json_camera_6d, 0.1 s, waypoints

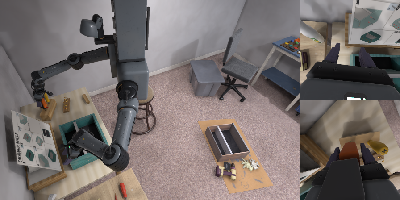R -891 19 1528, -30 67 68, -7 -73 68, 64. L -520 358 1148, -63 68 36, -38 -68 62, 60. Base. Camera 2222, 5 -69 -72
{"right": {"position": [-0.891, 0.019, 1.528], "rotation": [-0.951, -0.159, -0.266, -0.070, -0.727, 0.683], "gripper": 0.064}, "left": {"position": [-0.520, 0.358, 1.148], "rotation": [-0.673, -0.254, -0.695, -0.382, -0.685, 0.620], "gripper": 0.060}, "base": [0.000, 0.000, 0.000]}

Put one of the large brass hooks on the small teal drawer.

{"right": {"position": [-0.889, 0.001, 1.509], "rotation": [-0.951, -0.165, -0.260, -0.062, -0.724, 0.687], "gripper": 0.064}, "left": {"position": [-0.520, 0.358, 1.149], "rotation": [-0.675, -0.257, -0.692, -0.379, -0.685, 0.623], "gripper": 0.060}, "base": [0.000, 0.000, 0.000]}
